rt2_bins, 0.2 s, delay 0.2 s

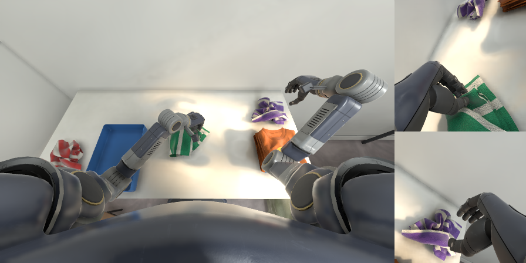R 499 -405 233, 15 0 -99, 99 -1 15, 47, tips 15 16 124, 21 77 126, 4 77 125, -12 78 122, -27 80 109. L 431 -4 63, 4 -4 -100, -69 72 -6, 3, tips 16 -35 125, 20 -53 126, 4 -53 128, -12 -47 122, -28 -49 109. Base. Head 0 62. Camera 97 -1 666, 47 0 -88, 0 -100 0

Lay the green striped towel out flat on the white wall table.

0 128 128 128 128 128 128 132 128 128 128 128 128 128 128 128 128 128 128 128 128 128 128 127 130 134 126 126 128 255 128 128 128 128 128 128 128 128 128 128 128 128 128 128 128 128 128 128 128 128
